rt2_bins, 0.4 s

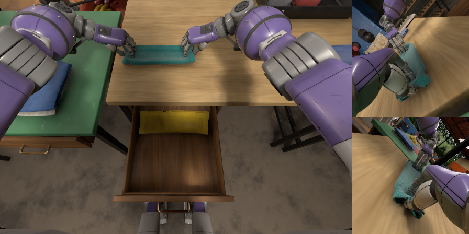R 637 -53 821, 19 31 -93, -9 95 29, 6, tips 15 35 125, 21 59 127, 4 54 126, -13 54 122. L 631 188 822, 21 -29 -93, 4 96 -29, 15, tips 15 -29 125, 21 -59 127, 4 -59 127, -12 -54 122. Base. Head 0 66. Camera 147 0 1285, 41 0 -91, 0 -100 0

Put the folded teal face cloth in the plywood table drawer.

0 128 129 128 133 127 129 255 128 130 128 128 124 128 128 125 128 128 125 128 128 127 128 126 129 128 255 129 121 126 127 133 127 128 129 127 128 132 128 128 128 128 128 128
